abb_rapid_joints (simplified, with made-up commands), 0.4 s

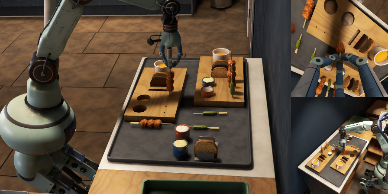R joints -15 16 87 -6 69 -74, 475 110 985, -3 -5 -100, -2 100 -5, 9, tips 0 -11 147, 11 7 146, -12 7 146. Torso joints 179. Base. Camera 717 -1623 1837, -18 85 -50, 98 16 -7
MoveAbsJ [-14.7,16.4,86.7,-5.7,68.8,-74.5], v10, fine, tool0;
g_MoveTo 9.1;
Set_thumb [0.0,-11.2,146.6];
Set_index [11.0,6.6,146.4];
Set_middle [-11.7,6.9,146.2];
Set_torso [178.6];
Set_base [0.0,0.0,0.0];

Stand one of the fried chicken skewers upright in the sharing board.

g_MoveTo 0.0;
Set_thumb [0.0,-4.4,146.7];
Set_index [5.9,3.0,146.4];
Set_middle [-6.4,4.3,146.4];
Set_base [-0.2,0.0,0.0];
